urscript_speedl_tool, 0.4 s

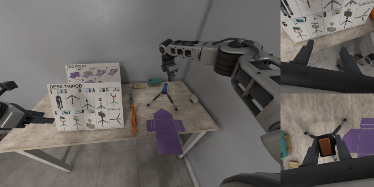R 205 334 536, 33 94 7, 22 -1 -97, 35. L -391 327 223, 21 86 46, 91 0 -42, 60. Base. Head -14 41. Camera 1339, 0 66 75, 100 0 0

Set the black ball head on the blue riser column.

speedl(in_tool([-0.049, -0.028, 0.012, 0.07, 0.00, -0.16]), a=5) # right
rq_move(187) # right
speedl(in_tool([0.000, 0.000, 0.000, 0.00, 0.00, 0.00]), a=5) # left
rq_move(116) # left
set_base([0.000, 0.000, 0.000])
set_head([0.00, 0.00])
